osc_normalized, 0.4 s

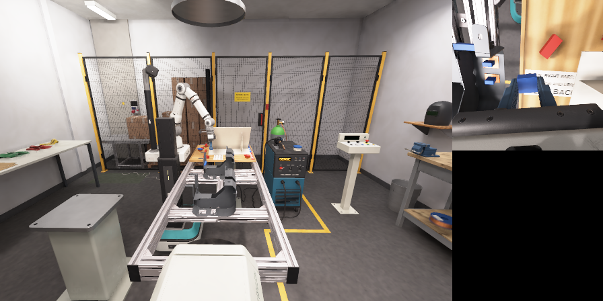R -90 -364 169, 0 -2 -100, 99 15 0, 31. Base. Camera -1690 -531 638, 96 2 -30, 2 -100 0

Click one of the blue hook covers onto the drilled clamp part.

[-0.323, 0.332, 0.203, 0.017, 0.003, -0.185, 1.00, 0.000, 0.000, 0.000]
